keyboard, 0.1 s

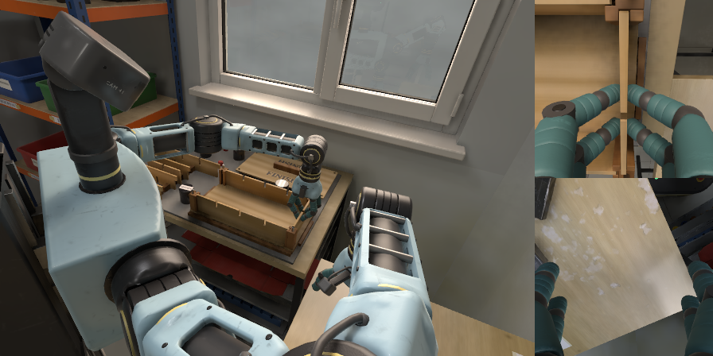R 175 494 330, 0 100 0, -55 0 83, 112, tips 19 -66 131, 19 66 131, -19 66 131, -19 -66 131. L 144 610 725, -2 100 1, 89 2 -45, 0, tips 19 7 129, 19 -8 130, -19 -7 131, -19 8 130. Base. Camera 700, 3 56 83, 100 -6 0

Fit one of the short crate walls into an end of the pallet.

-
